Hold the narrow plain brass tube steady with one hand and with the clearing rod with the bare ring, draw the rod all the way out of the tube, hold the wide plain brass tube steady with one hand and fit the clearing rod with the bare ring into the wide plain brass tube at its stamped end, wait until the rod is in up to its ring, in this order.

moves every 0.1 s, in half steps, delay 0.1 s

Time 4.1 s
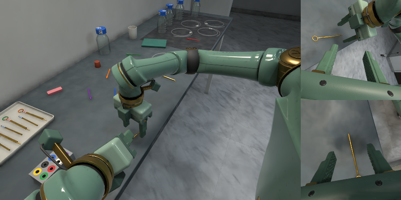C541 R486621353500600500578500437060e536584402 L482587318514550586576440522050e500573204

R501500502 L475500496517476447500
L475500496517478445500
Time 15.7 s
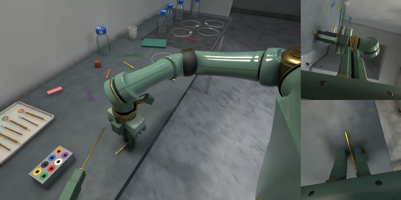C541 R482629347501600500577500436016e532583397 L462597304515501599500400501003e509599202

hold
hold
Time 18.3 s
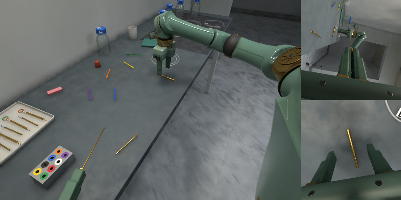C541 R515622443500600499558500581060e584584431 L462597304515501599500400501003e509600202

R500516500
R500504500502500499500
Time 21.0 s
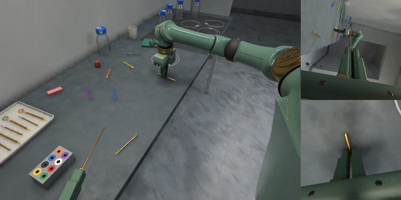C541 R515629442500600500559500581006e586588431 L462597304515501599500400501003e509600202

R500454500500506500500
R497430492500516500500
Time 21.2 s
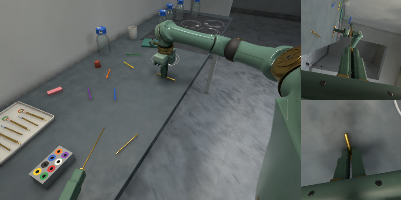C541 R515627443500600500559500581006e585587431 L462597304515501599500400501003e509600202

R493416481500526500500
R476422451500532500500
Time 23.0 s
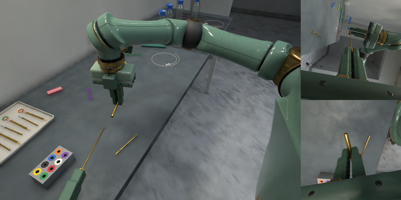C541 R474598359501600501598500481006e531559400 L462597304515501599500400501003e509600202

R494498470
R498498484
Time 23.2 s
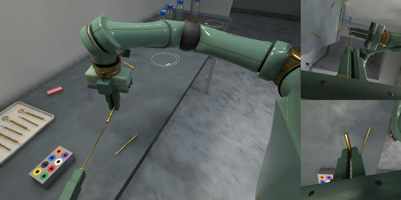C541 R472598354500600501598500479006e529559396 L462597304515501599500400501003e509600202

hold
hold
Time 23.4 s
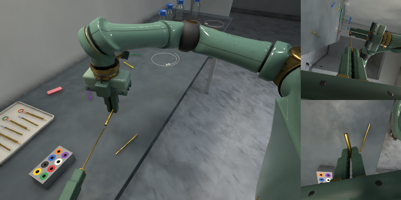C541 R472598352500600501598500479006e528559395 L462597304515501599500400501003e509600202

hold
L501500502
L499500504
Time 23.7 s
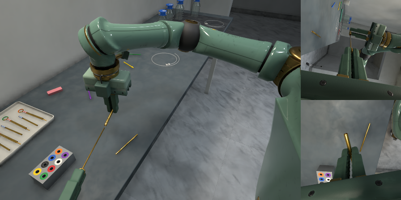C541 R472598352500600500598500479006e528559395 L462597304515501599500400501003e509600202

L500500506
L502500506
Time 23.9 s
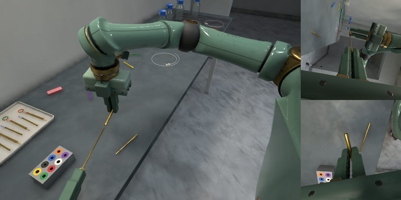C541 R472598352500600500598500479006e528559395 L462597305515501599500400501003e509600203

L503498508
L503498509
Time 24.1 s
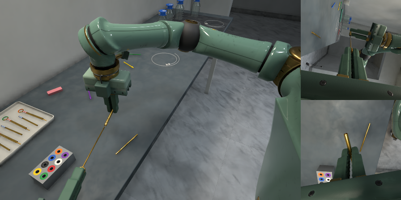C541 R472598352500600500598500479006e528559395 L462598306515501599500400501003e509600203

L504498511
L503498509
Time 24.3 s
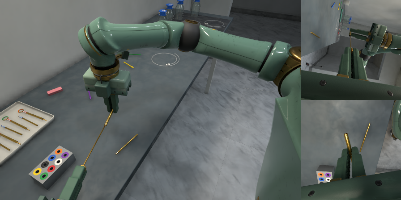C541 R472598352500600500598500479006e528559395 L462597307515501599499400501003e508600204

hold
hold
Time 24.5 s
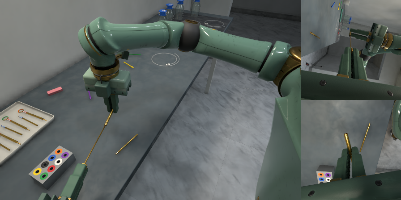C541 R472598352500600500598500479006e528559395 L462597308515501599499400501003e508600204

hold
L504500511
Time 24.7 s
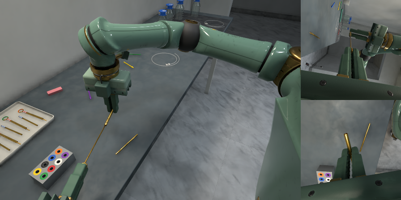C541 R472598352500600500598500479006e528559395 L462597308515501599500400501003e508600204

L507502525502500499500
L510500547
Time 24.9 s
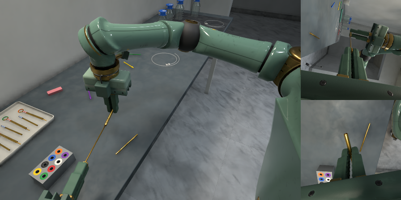C541 R472598352500600500598500479006e528559395 L463598310515500599500400501003e508600205

L512500564
L516498575
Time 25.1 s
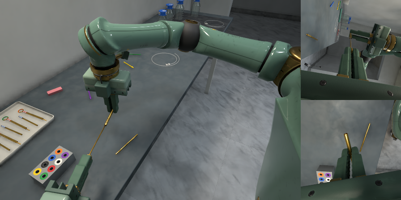C541 R472598352500600500598500479006e528559395 L464598315515500599499400500003e507601208

L517498579
L517498571
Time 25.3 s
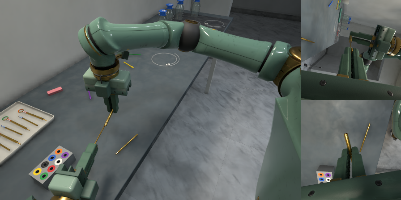C541 R472598352500600500598500479006e528559395 L466598324515500599499400500003e505602213

L513500555
L509498537
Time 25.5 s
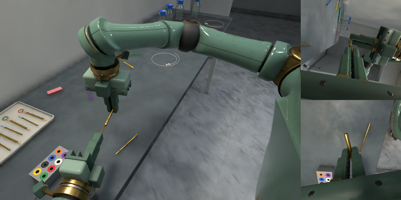C541 R472598352500600500598500479006e528559395 L467598331515500599499400500003e504603218

L506498523
L505500515
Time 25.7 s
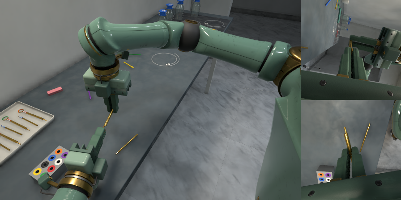C541 R472598352500600500598500479006e528559395 L468598335515500599499400500003e503603221

L503500509
hold
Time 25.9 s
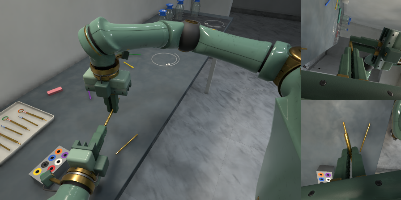C541 R472598352500600500598500479006e528559395 L468598336515500599499400500003e503603222

hold
hold
L502498499500500500528
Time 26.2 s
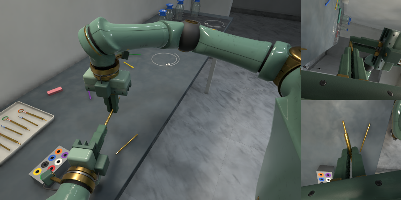C541 R472598352500600500598500479006e528559395 L468598336515500599499400500003e502603223

hold
hold
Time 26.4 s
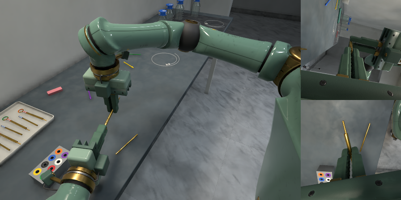C541 R472598352500600500598500479006e528559395 L469598336515500599499400500017e502603223

hold
L498498488
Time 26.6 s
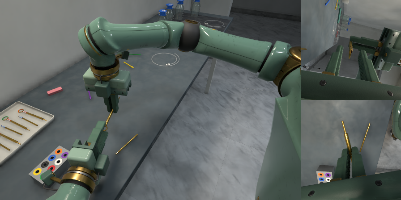C541 R472598352500600500598500479006e528559395 L469598336515500599499400500031e502603223

L494498466
R503500509494500500500 L491500446
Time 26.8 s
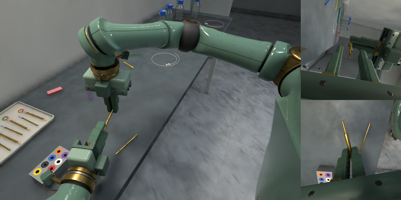C541 R472598352500600500598500479006e528559395 L468598336515500599499400500031e503603222

R510500528482498502500e523530541 L489500434
R521502552473490503500 L488498436
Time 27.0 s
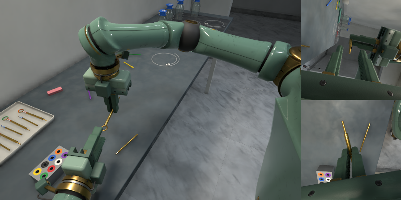C541 R472598353500600499598500479006e529559396 L467598330514500599499400500031e504603218

R532506573473478503500 L491498444
R541510585479470501500 L492498454
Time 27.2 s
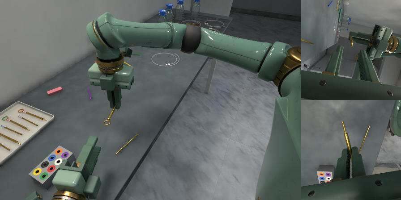C541 R474598358498599489598500482006e533564403 L465598322514500599499400500031e505602213

R547512591489466500500 L494498464
R548512593497466499500 L496498478
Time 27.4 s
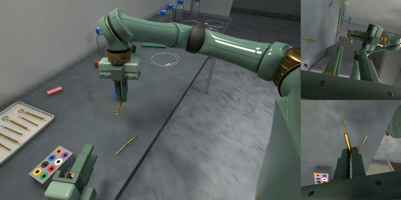C541 R478599368499598481600500493006e540568411 L464598317514500599499400500031e506602210

R549512595499464498500 L500498489
R549512595501464497500 L501498497
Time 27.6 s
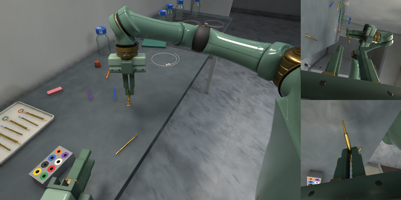C541 R483601378501598479600500506006e546570416 L464598315515500599499400500031e507602208

R549512597501464497500
R548510593502466499500
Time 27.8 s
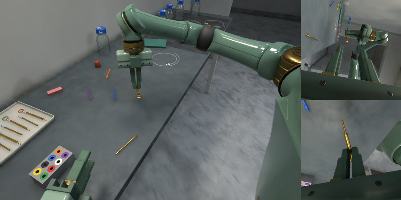C541 R489602388504598479598500519006e552571421 L464598314515500599499400500031e507602208

R549512595500466500500
R549512595499464498500e550492527
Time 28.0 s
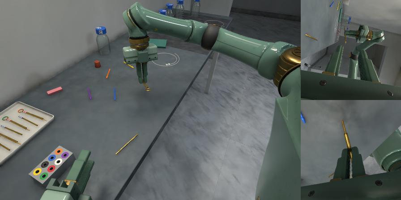C541 R494604398506598480595500532006e557572424 L464598314515500599499400500031e507602208

R549512595501466497500e547484524
R549512595502466499500e543486521
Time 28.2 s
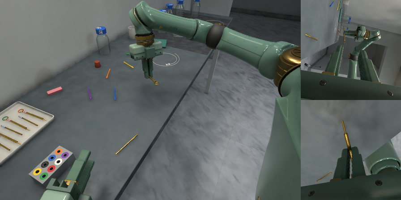C541 R499605408509598481590500544006e563571427 L464598314515500599499400500031e507602208

R549512595500466500500e542492517
R549516595500464500500e539494514
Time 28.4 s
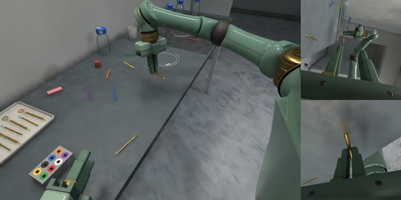C541 R504607419512598482583500555006e568570429 L464598314515500599499400500031e507602208

R547522591502464499500e531502510
R540536577502468499500e524516507
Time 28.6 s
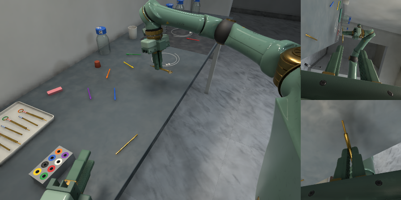C541 R509608429514598484575500566006e572569431 L464598314515500599499400500031e507602208

R528556556500470500500e516528503
R516568533501478502500
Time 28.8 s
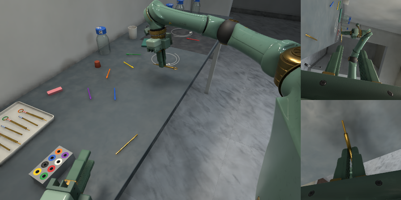C541 R514612438516598486567500574006e575571432 L464598314515500599499400500031e507601208

R507564514504490505500
R503552503512498515500
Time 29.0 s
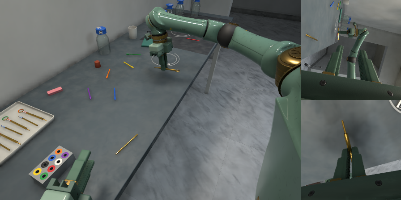C541 R516620442517598487560500580006e576574432 L464598314515500599499400500031e507602208

R502538499520500527500
R499522498518500527500
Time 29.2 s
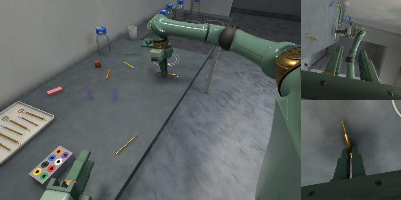C541 R516626442513599491559500581006e580577432 L464598314515500599499400500031e507601208

R499506498510500516500
R499500498501500504514
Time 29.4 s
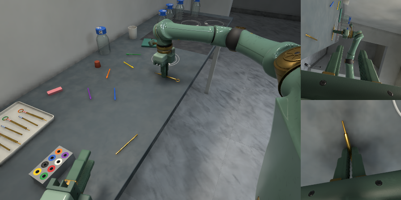C541 R516628443502600499559499581006e586577433 L464598314515500599499400500031e507601208

R500498500500500500510
hold
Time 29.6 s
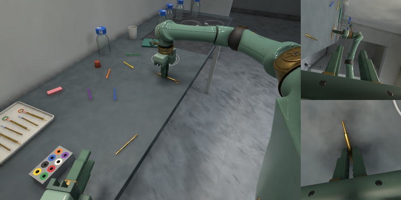C541 R516628442501600500559500581020e587577433 L464598314515500599499400500031e507601208

R502498499
hold
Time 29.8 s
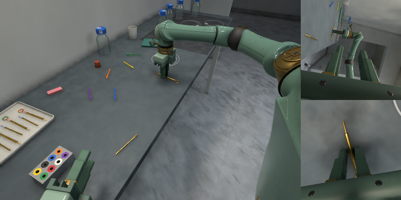C541 R516628442501600500559499581016e587577433 L464598314515500599499400500031e507602208

hold
R500478500
R500454500500500500529
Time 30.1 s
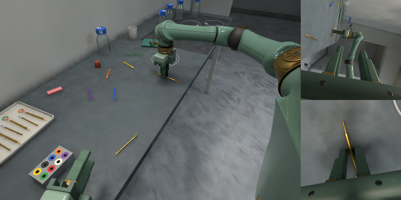C541 R516628442501600500559499581016e587577433 L464598314515500599499400500031e507602208

R498434501
R497422503
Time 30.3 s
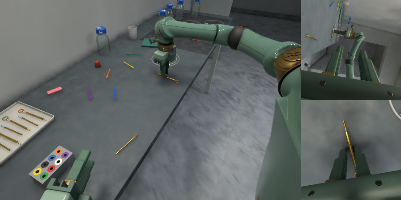C541 R516624443501600500559500581020e587576434 L464598314515500599499400500031e507602208

R493424505
R494434506
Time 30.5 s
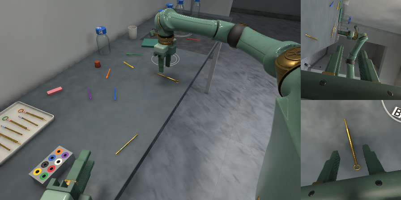C541 R515616443500600500559500581045e586574434 L464598314515500599499400500031e507602208

R496450506
R497464503
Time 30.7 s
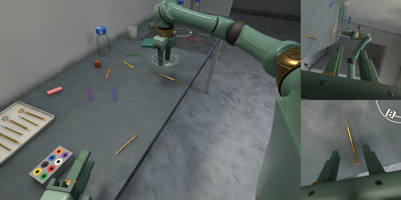C541 R515608443501600500559500581045e584572434 L464598314515500599499400500031e507602208

R498480501
hold
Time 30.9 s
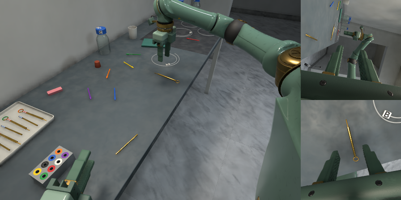C541 R514604444501600500559500581045e582570433 L464598314515500599499400500031e507602208

hold
hold
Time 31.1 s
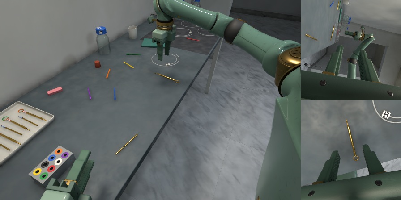C541 R514603444501600500559500581045e582570433 L464598314515500599499400500031e507602208

hold
hold
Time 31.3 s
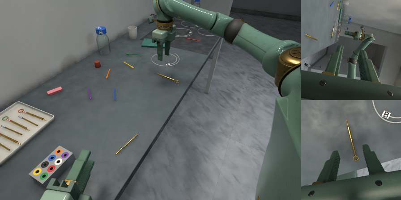C541 R514603444501600500559500581045e582570433 L464598314515500599499400500031e507602208

hold
hold
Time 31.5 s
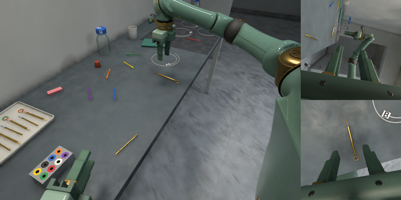C541 R514603444501600500559500581045e582570433 L464598314515500599499400500031e507602208

hold
hold
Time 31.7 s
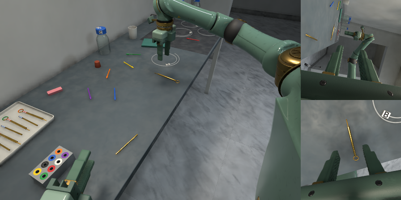C541 R514604444501600500559500581045e582570433 L464598314515500599499400500031e507602208

hold
hold
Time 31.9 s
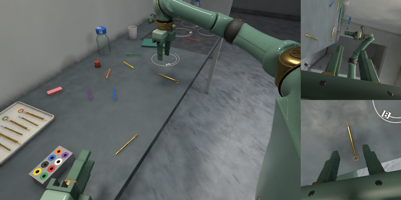C541 R514604444501600500559500581045e582570433 L464598314515500599499400500031e507601208

hold
hold
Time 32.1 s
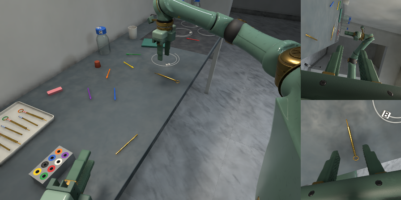C541 R514604444501600500559500581045e582570433 L464598314515500599499400500031e507601208

hold
hold
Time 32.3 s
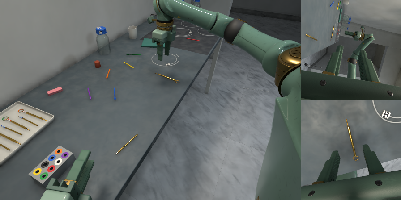C541 R514604444501600500559500581045e582570433 L464598314515500599499400500031e507602208

done
